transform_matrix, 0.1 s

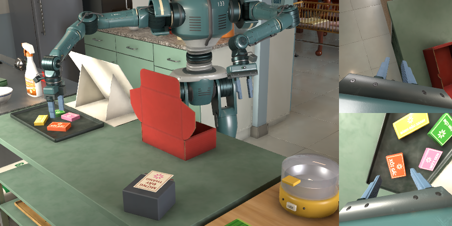R 277 -713 85, -1 0 -100, -91 42 1, 79. L 556 12 165, 40 1 -92, 1 -100 -1, 32. Base. Camera 2217 -669 777, -91 21 -36, 23 97 -3
right matrix: -0.417 -0.909 -0.008 0.277 -0.909 0.417 0.000 -0.713 0.004 0.008 -1.000 0.085; gripper: 0.079
left matrix: 0.919 0.005 0.395 0.556 0.001 -1.000 0.009 0.012 0.395 -0.008 -0.919 0.165; gripper: 0.032
base: 0.000 0.000 0.000

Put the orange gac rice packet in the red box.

right matrix: -0.416 -0.909 -0.008 0.276 -0.909 0.416 0.000 -0.712 0.004 0.007 -1.000 0.079
